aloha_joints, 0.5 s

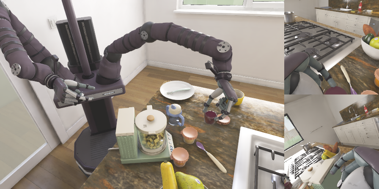R joints -21 9 -12 123 111 27 -73, 531 40 224, 14 90 -41, 99 -11 9, 47, tips 15 -2 140, 15 85 141, 7 35 80, -9 32 70, -22 32 63. L joints 19 45 -25 47 50 59 -27, 713 496 112, 15 -57 -81, -97 -26 0, 30, tips 15 -6 140, 15 -65 141, 7 -37 66, -9 -36 58, -23 -35 52. Torso joints 525. Camera 1159 102 627, -79 19 -59, 28 96 -7
[0.329, 0.781, -0.440, 0.812, 0.877, 1.037, -0.465, 0.27, 0.015, -0.006, 0.140, 0.015, -0.065, 0.141, 0.007, -0.037, 0.066, -0.009, -0.036, 0.058, -0.023, -0.035, 0.052, -0.360, 0.149, -0.217, 2.151, 1.946, 0.472, -1.268, 0.41, 0.015, -0.002, 0.140, 0.015, 0.085, 0.141, 0.007, 0.035, 0.080, -0.009, 0.032, 0.070, -0.022, 0.032, 0.063, 0.525]

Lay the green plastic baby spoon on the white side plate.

[0.258, 1.013, -0.439, 0.465, 0.789, 1.002, -0.178, 0.13, 0.015, -0.023, 0.138, 0.017, -0.043, 0.134, 0.007, -0.037, 0.066, -0.009, -0.035, 0.058, -0.023, -0.035, 0.052, -0.360, 0.149, -0.217, 2.151, 1.945, 0.473, -1.267, 0.41, 0.015, -0.002, 0.140, 0.015, 0.086, 0.141, 0.007, 0.035, 0.080, -0.009, 0.032, 0.071, -0.022, 0.032, 0.062, 0.525]
